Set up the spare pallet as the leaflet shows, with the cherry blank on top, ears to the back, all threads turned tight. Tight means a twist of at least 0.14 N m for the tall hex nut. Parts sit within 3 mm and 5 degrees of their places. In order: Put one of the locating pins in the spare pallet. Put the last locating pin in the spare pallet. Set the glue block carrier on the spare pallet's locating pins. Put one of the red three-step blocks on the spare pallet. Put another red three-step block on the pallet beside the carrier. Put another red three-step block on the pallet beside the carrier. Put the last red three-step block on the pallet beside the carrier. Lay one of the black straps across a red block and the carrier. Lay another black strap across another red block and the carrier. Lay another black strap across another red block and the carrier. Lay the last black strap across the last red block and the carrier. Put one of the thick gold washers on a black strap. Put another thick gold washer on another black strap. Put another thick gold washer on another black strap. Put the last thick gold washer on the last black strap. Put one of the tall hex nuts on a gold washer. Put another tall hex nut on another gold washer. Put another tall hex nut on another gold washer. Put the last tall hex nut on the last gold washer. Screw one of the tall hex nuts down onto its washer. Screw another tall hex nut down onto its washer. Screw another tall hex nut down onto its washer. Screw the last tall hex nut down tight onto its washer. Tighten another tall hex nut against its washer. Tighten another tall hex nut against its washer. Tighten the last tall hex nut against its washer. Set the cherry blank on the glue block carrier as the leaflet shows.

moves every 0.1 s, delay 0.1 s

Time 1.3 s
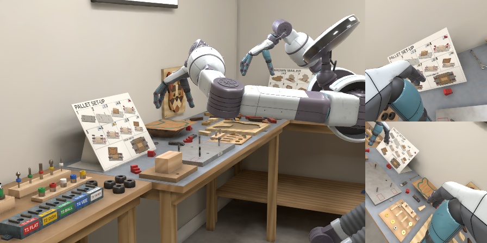C511 R592562876499600500400499509119t521486652i530630654m506630655e699584897 L489587774500600500600499491119t522514652i530370654m506370654e533565663

hold
Ri499500500m500498500
Ri497500500m500476498
Ri494500500m501446482
Ri493500499m502434454
Rm502452449
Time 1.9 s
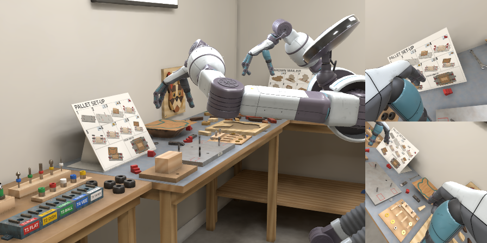C511 R592562876499600500400499509102t521486652i525629653m506588644e699584897 L489587774500600500600500491119t522514652i530370654m506370654e533565663

Rm502479463
Rm501495485
Rm500498492
Ri499499500m500500494
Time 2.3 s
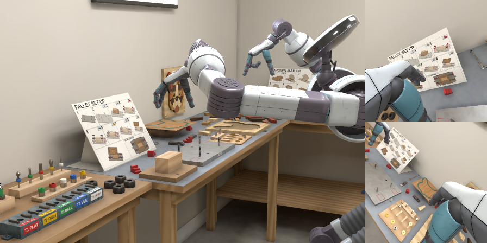C511 R592562876499600500400499509083t521486652i522625654m508555598e699584897 L489587774500600500600500491119t522514652i530370654m506370654e533565663

R495498500t500503501i499496500m500500496
R486496499t500507501i500493500
R472498497501501500500t500510501i500493499
R458504495502503500500t500511501i500493499
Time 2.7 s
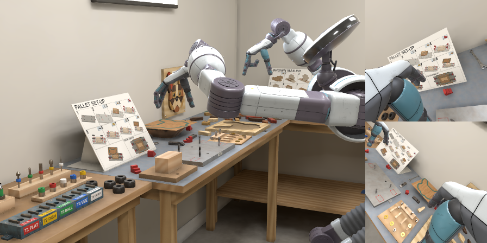C511 R588560876499600500400499509074t522491653i521617656m508554593e696583898 L489587774500600500600500491119t522514652i530370654m506370654e533565663

R449511495503505500500t500510500i500493499
R448517495503507501500t500510500i500492500
R451524495504508501500t500511500i500490500
R455530494505508501500t500511500i500489500
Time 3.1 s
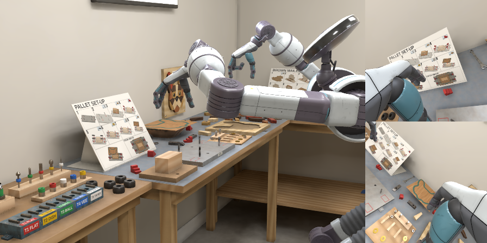C511 R570564874500600503401499515058t522503653i522609655m508554593e682578902 L489587774500600500600500491119t522514652i530370654m506370654e533565663

R459536495505507501500t500511500i500489500
R463541496505507501500t500510500i500489500
R468544496505508501500t500510500i501489500
R473547496505508501500t500509500i501489500
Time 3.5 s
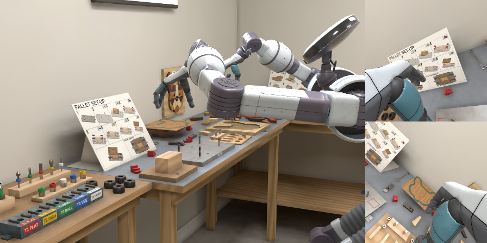C511 R551581872500599510404498527036t522518653i522594655m508554593e673576903 L489587774500600500600500491119t522514652i530370654m506370654e533565663

R478550497505508501500t500510500i501490500
R482553498504508501500t500510500i501495500
R486554498504507501500t500510500i500496500
R489555498504507500500t500508498i501490498m500500498
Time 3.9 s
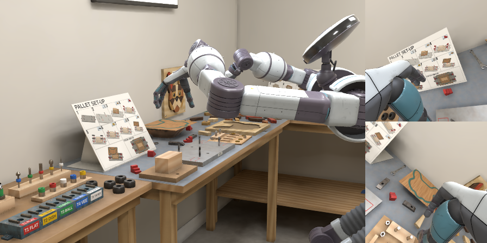C511 R542601871502599516407496538019t522530654i523583655m508554593e667576903 L489587774500600500600500491119t522514652i530370654m506370654e533565663

R493552498503505500500t500500499i500499500m501500500
R496547499502503500500t500501500i500501500m500500501
R499536501501502501500t501507499i501495499m500500499
R500525500t502518496i503483495m500499496
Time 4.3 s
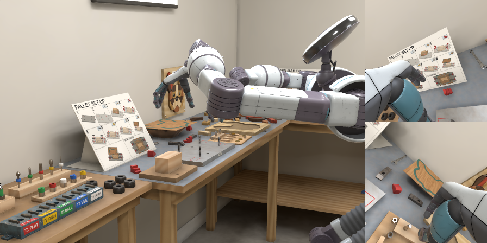C511 R539622870503598519410495543013t522534653i523580654m509554593e664577903 L489587774500600500600500491119t522514652i530370654m506370654e533565663

R501514500t500499501i500502501m499500500
Ri498509502m500500502
R500501500
hold
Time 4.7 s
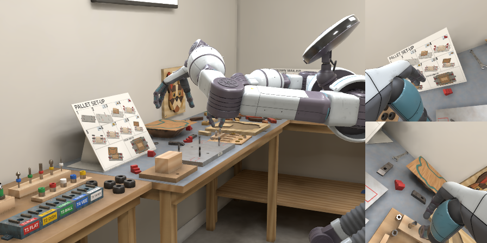C511 R539627871503598519410494544010t522536653i523579655m508554593e665578903 L489587774500600500600500491119t522514652i530370654m506370654e533565663

hold
R499503497
R498507493
R497513492
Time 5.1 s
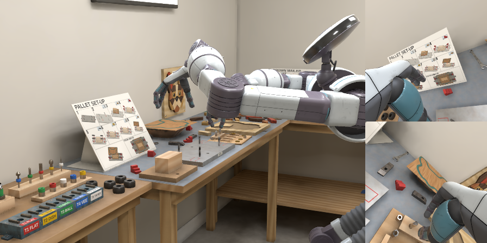C511 R539628870503598519410494544013t522534654i523581655m509554593e665578903 L489587774500600500600500491119t522514652i530370654m506370654e533565663

R497516495
R499516497
R500513499
R500507500
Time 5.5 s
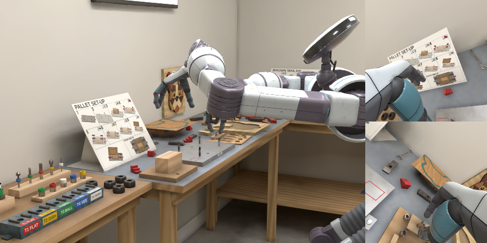C511 R538634868503598519410494544013t522534654i523581655m509554593e662578903 L489587774500600500600500491119t522514652i530370654m506370654e533565663

R500503500
hold
hold
Rt500503499 L501500499
Rt500506499i501497500 L503500491
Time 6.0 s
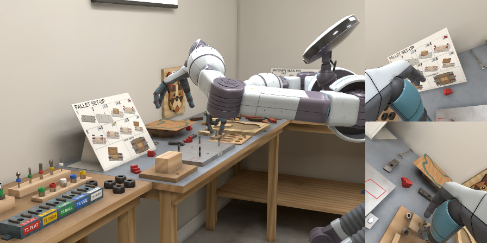C511 R538635868503598519410494544013t522534654i523581655m509554593e662579903 L489587774500600500600500491119t522514652i530370654m506370654e533565663

R500500500500501500500t500506500i501496500 L507500480
Ri501496500 L512500465
R500499499501500500500t500503500i500496500 L517499454e509504456
Rt500504500i500496500 L519499448e513502448
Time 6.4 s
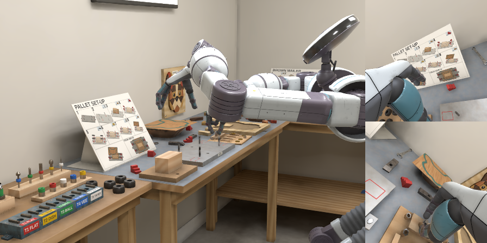C511 R538635868503598519411494544005t522540653i524577655m509554593e662579903 L493587764500600500600500491119t522514652i530370654m506370654e534566655

Rt499505500i500496500 L519500447
Ri500496500 L519501447
Rt499500500i501495500 L519501447
Rt501503499i501497499m500500499 L519500446e523503451
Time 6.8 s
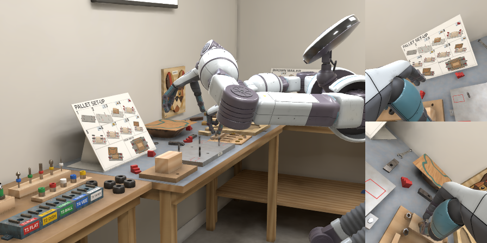C511 R538635868503598520410493544000t521544654i524574655m509554593e662579903 L501587742500600500600500491119t522514652i530370654m506370654e540569634

Rt501506498i501495498m500500496 L519500446e526504450
R500497500t501507498i500497498 L520500447e529504450
R500493500t501508498i500495499m500500496 L520501447e532506450
R500486500m500500496 L519501447e535504452
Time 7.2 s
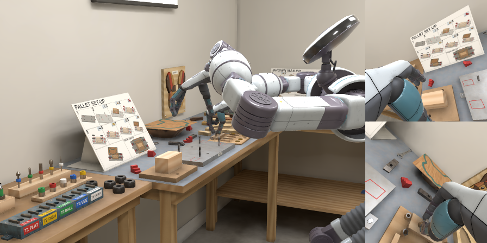C511 R538634868503598520410493544000t521544653i524573655m509554589e662578903 L509587720500600500600500491119t522514652i530370654m506370654e551571613

R499480498t501506499m500500496 L519501446
R494471489i501493498m500500496 L519500447
R489465479t501505499i501494498m500500496 L519501447500500500500
R483468468t501504499i501495499m500501497 L518502446e550503457
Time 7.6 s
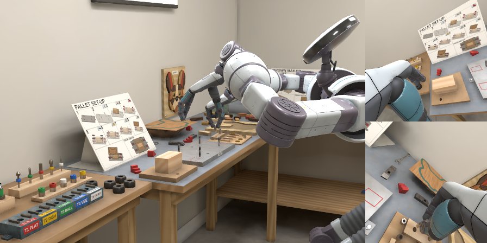C511 R538627866502598520411493544000t521545653i524573655m509554585e660578903 L516588701500600500600500491119t522514652i530370654m506370654e567573593

R478475460i500497499m500500499 L519503446e554502459
R475483455m500500501 L519502447e557500462
R475488454m500500502 L519503448
R475494453m500500502 L517504451
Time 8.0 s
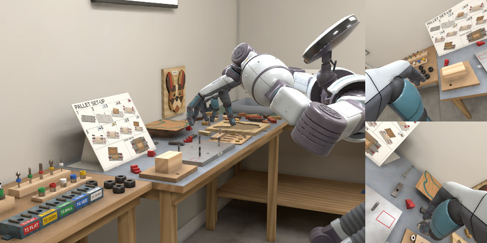C511 R528615849503598520410493544000t521545654i524573655m509555583e642573902 L525589677500600500600500491119t522514652i530370654m506370654e589574576

R475496453 L515504457
R475501453 L511505469
R475504454 L506505482
R474510454e449495478 L502504493
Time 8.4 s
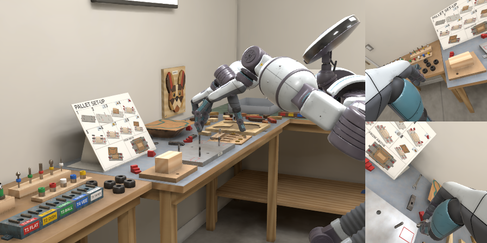C511 R519614831503598520411493544000t521545654i524573655m509555585e620567895 L531590662500600500600500491119t522514652i530370654m506370654e611575565

R475515456e452501476 L500502498
R480521463
R485523472499499501500
R493523485
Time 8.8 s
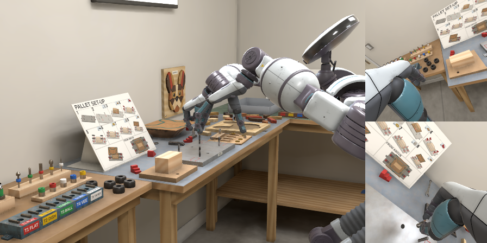C511 R509621812503598520411494544000t521545654i524573655m509555585e600566886 L531591660500600500600500491119t522514652i530370654m506370654e614575564

R498516495
R500509500
hold
hold
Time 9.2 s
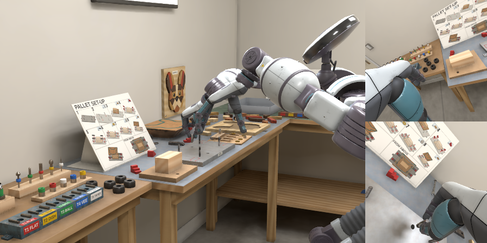C511 R508627809502598519410494544000t521545654i524573655m509555585e596568883 L531591660500600500600500491119t522514652i530370654m506370654e614575564

hold
R500501500
R500503500501500501500
R500505499501500502500
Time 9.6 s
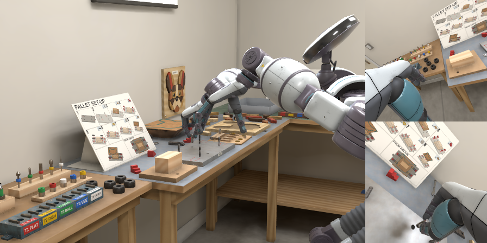C511 R507627809502598519410493543000t521545654i524573655m509555585e596568884 L531591660500600500600500491119t522514652i530370654m506370654e614575564

R500506498
R500506498501500502500e498497498
R500506498e497495497
R500505499e499495499
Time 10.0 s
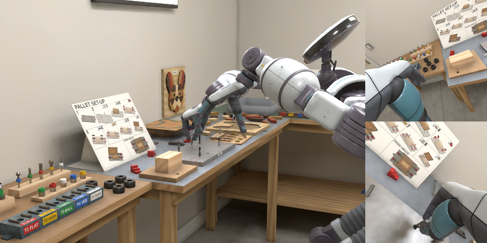C511 R507630809500598521410490543000t521545654i524573655m509555585e596568883 L531591660500600500600500491119t522514652i530370654m506370654e614575564

R500505500e500497500
R500504500
R500503500
R500502500
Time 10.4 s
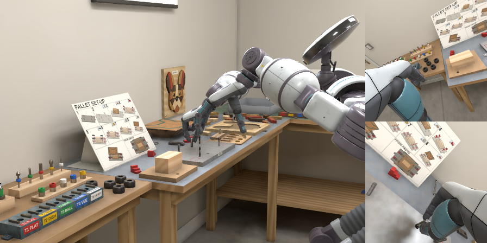C511 R507632809499598521410490543000t521545654i524573655m509555585e595567883 L531591660500600500600500491119t522514652i530370654m506370654e613576564

R500502500
R500502500
R500503500
R500504500
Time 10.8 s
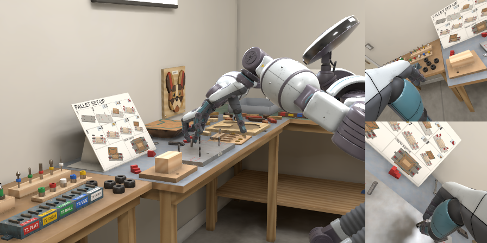C511 R507633809499598521410490543000t521545654i524573655m509555585e595567883 L531591660500600500600500491119t522514652i530370654m506370654e613576564

R500505500
R500505500
R500505500
R500504500
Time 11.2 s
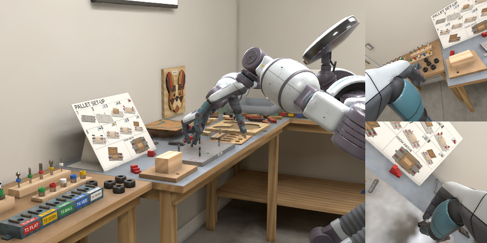C511 R507634809499598521410490543000t521545654i524573655m509555585e595568883 L531591660500600500600500491119t522514652i530370654m506370654e613576564

R500503500
hold
hold
hold
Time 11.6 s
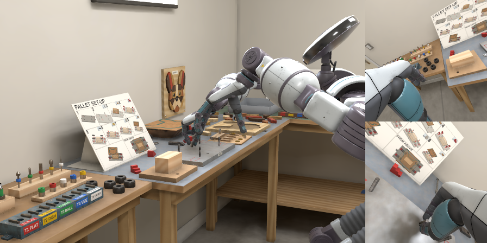C511 R507636809499598521410490543000t521545654i524573655m509555585e595568883 L531591660500600500600500491119t522514652i530370654m506370654e613576564

R500500500500501500500t500502499i500498499
Rt499500500i500499500
Rt500499500i500501500
R500499500
R500491500t501499500i500501500
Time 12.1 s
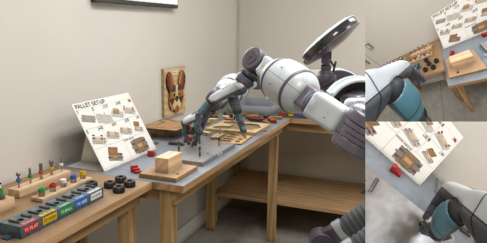C511 R507636809500598521411490544000t521544654i524574655m509555585e594568882 L531591660500600500600500491119t522514652i530370654m506370654e613576564

R501482501t501499500i500502500
R505475509t500495500i499505500
R510474519t500491500i499508500m500500503e523493513
R517478533t500493500i499505500m500498505e537499521
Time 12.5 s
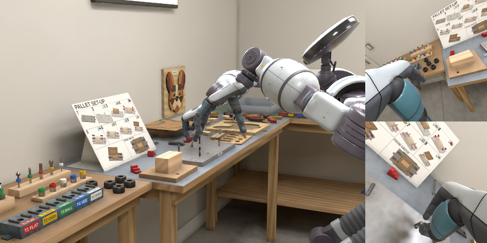C511 R508629810499598521411490544003t522542654i524576655m509555585e596565883 L531591660500600500600500491119t522514652i530370654m506370654e613576564

R522484544499500499500e548504526
R525489550m500499504
R526492551
R526494550500500499500m500501502
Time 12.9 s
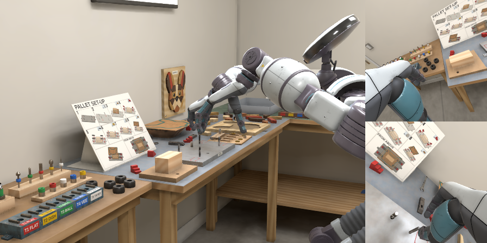C511 R516622826500598520411491544012t522535654i523581655m509553590e615566893 L531591660500600500600500491119t522514652i530370654m506370654e614575564

R526496550m500501502
R526498551500500499500
R526500551500500498500
R526500551
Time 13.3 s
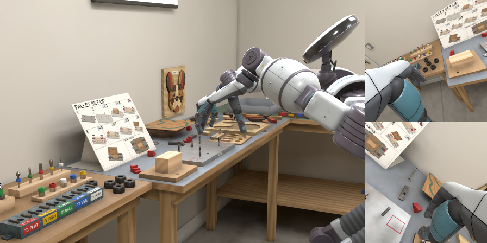C511 R527620847501598520410492544012t522535654i523581655m509554593e639570901 L531591660500600500600500491119t522514652i530370654m506370654e614575564

R525501551500500499500
R525503550
R525506549500500499500
R523509543
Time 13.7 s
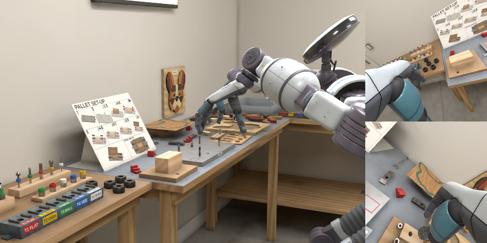C511 R537620869502598520410493544012t522535654i523581655m509554593e662576903 L531591660500600500600500491119t522514652i530370654m506370654e614575564

R518510535e534511498
R511512521500500500500e521505499
R504512509
R501508502
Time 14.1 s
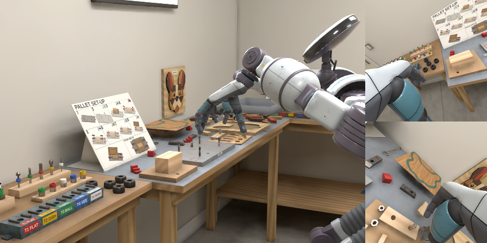C511 R545624883503598520410494544012t522535654i523581655m509554593e676581903 L531591660500600500600500491119t522514652i530370654m506370654e614575564

hold
R500500500
hold
R499501500
R498505497
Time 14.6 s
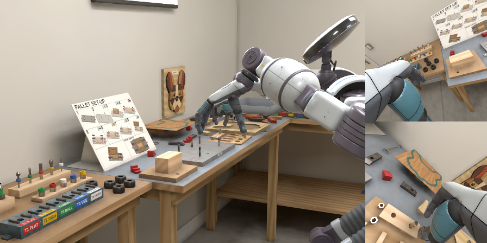C511 R545626884503598520410494544012t522535654i523581655m509554593e677582903 L531591660500600500600500491119t522514652i530370654m506370654e614575564

R497510494
R497515495
R498517497
R499515499
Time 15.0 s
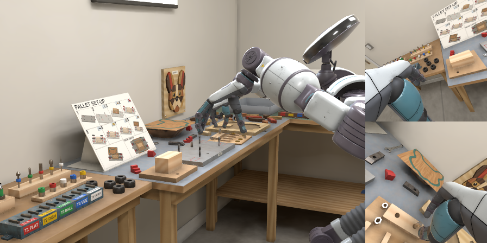C511 R544630882503598520410494544012t522535654i523581655m509554593e675581903 L531591660500600500600500491119t522514652i530370654m506370654e614575564

R500511499
R500505500
hold
hold
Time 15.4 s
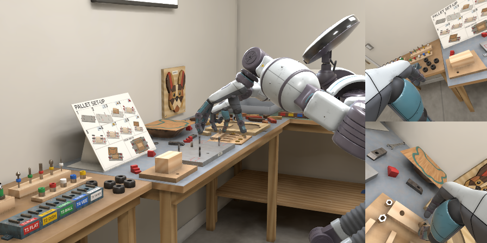C511 R544635882503598520410494544012t522535654i523581655m509554593e675582903 L531591660500600500600500491119t522514652i530370654m506370654e614575564

hold
Rt500505500i501495500
Rt500506500i501494500
Rt500506500i501494500
Rt500506500i501494500
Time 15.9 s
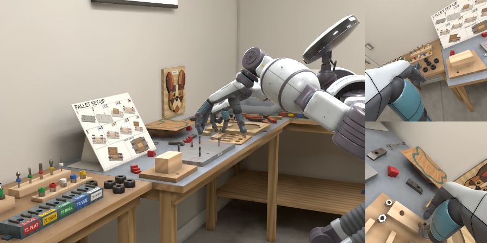C511 R544635882503598520410494544005t522539654i524577655m509554593e675582903 L531591660500600500600500491119t522514652i530370654m506370654e614575564

Rt500505500i501494500
Rt500506500i501494500
Rt500502499i500497499
Rt500506498i500495498m500500498
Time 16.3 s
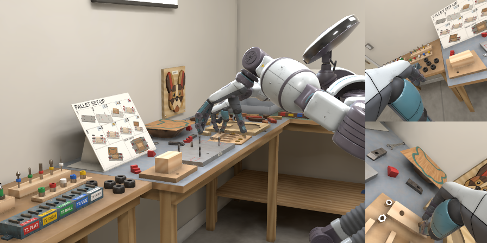C511 R544635882503598520410494544000t522543654i525572656m509554593e675582903 L531591660500600500600500491119t522514652i530370654m506370654e614575564

R500498500t500507497i500494497m500499496
R500493500t500508498i501493498
R500486499t501507498m500500496
R500481496m500500496
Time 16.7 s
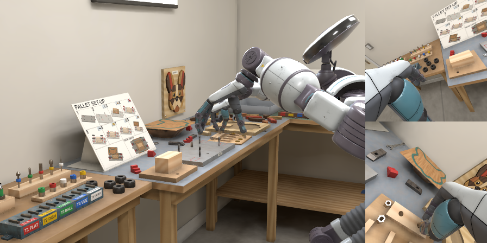C511 R544633882503598520410494544000t521544653i524572655m509553589e675582903 L531591660500600500600500491119t522514652i530370654m506370654e614575564

R497478485
R494477471m500500496
R491480458
R490485451
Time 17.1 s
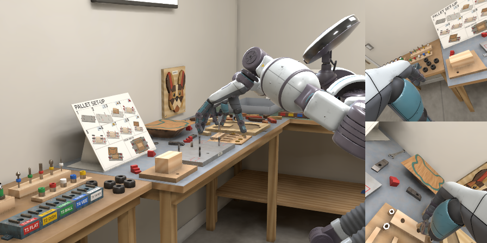C511 R543624874502598520410493544000t521544653i524572655m509553584e671580903 L531591660500600500600500491119t522514652i530370654m506370654e614575564

R489489448m500501498
R489491447
R489494447e451486496 Le500500501
R489495447m500501498e449487494
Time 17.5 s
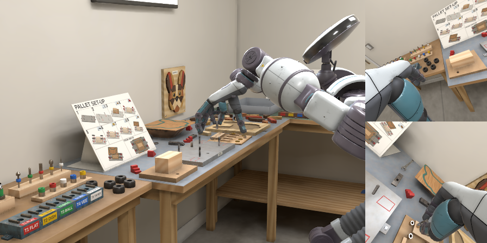C511 R539620855503598520410493544000t521544653i524572655m509554582e654574903 L531591660500600500600500491119t522514652i530370654m506370654e614575564

R489497447e447488491
R489496446
R489499446
R489499447
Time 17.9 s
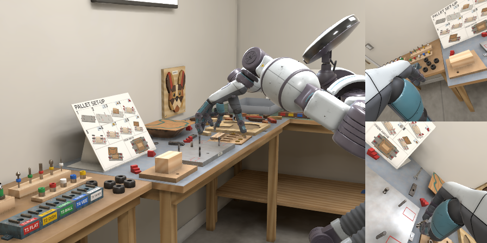C511 R534618830503598520410494544000t521544653i524572655m509555580e633568899 L531591660500600500600500491119t522514652i530370654m506370654e614575564

R489501447e443488477
R489502447
R489503446
R489504447
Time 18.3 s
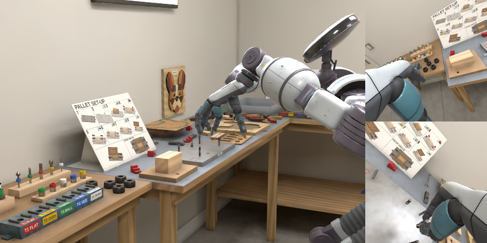C511 R530619808503598520410494544000t521544653i524572655m509555580e609562890 L531591660500600500600500491119t522514652i530370654m506370654e614574564

R489506447e448482461
R490508448e452482460
R491511454e458491463
R493514464e467501470
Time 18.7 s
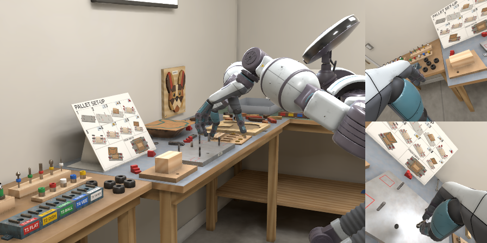C511 R525622786503598520410494544000t521544653i524572655m509555580e587555875 L531591660500600500600500491119t522514652i530370654m506370654e614575564

R496516479
R499513492
R500507499
hold
